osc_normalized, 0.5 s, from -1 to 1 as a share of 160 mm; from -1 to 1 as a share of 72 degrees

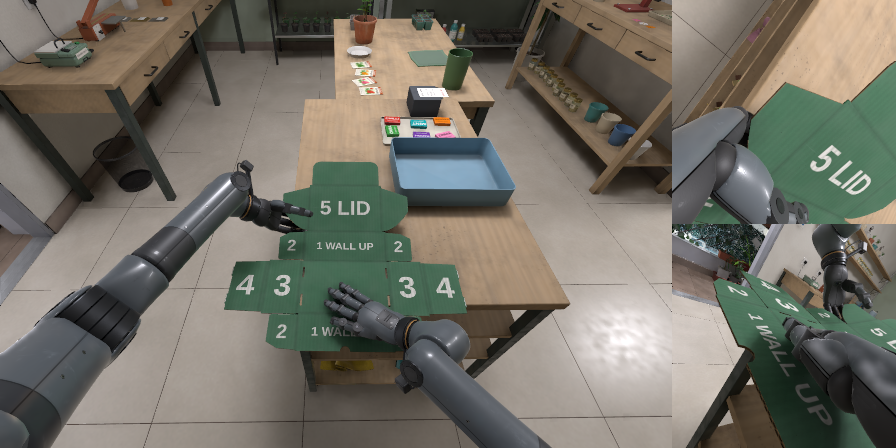R 409 -49 739, 13 30 -95, 67 68 31, 30, tips 58 103 74, 33 142 97, 6 157 97, -22 149 91. L 671 76 847, -6 -99 -15, -44 -11 89, 47, tips 17 -16 124, 26 -79 125, 6 -78 125, -15 -79 121. Base. Head 0 49. Camera 125 0 1438, 66 0 -75, 0 -100 0

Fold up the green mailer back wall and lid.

[-0.003, 0.000, -0.006, 0.000, 0.000, 0.000, 0.45, 0.000, 0.000, 0.000, 0.001, 0.005, -0.006, 0.000, -0.020, 0.020, -0.001, -0.004, -0.007, -0.028, 0.003, 0.030, -0.008, -0.038, -0.008, 0.05, 0.000, 0.000, 0.000, 0.001, 0.007, 0.001, 0.000, 0.000, 0.000, 0.000, 0.000, 0.000, 0.000, 0.000, 0.000, 0.000, 0.000]
